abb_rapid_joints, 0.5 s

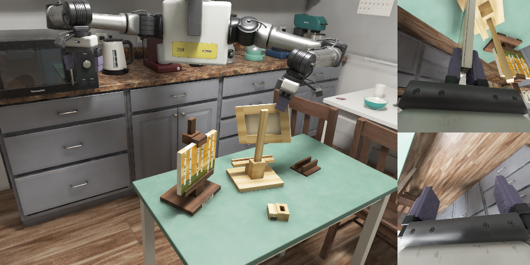R joints 101 58 -91 103 97 -97 45, 509 -331 395, 0 0 -100, 0 -100 0, 94. L joints 55 75 -56 116 92 -82 110, 430 368 274, 4 -25 -97, 95 -29 11, 13. Torso joints 427. Base. Camera 1500 172 654, -90 -9 -43, -11 99 4
T_ROB_R: MoveAbsJ [100.7,58.4,-90.8,103.0,97.3,-96.9,45.0], vmax, fine, tool0;
T_ROB_R: g_MoveTo 94.0;
T_ROB_L: MoveAbsJ [54.7,75.1,-56.4,116.3,92.1,-82.2,110.5], vmax, fine, tool0;
T_ROB_L: g_MoveTo 12.9;
Set_torso [426.5];
Set_base [0.0,0.0,0.0];

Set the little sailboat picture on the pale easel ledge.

T_ROB_L: MoveAbsJ [52.2,74.3,-55.4,114.7,93.4,-74.2,129.6], vmax, fine, tool0;
T_ROB_L: g_MoveTo 9.3;
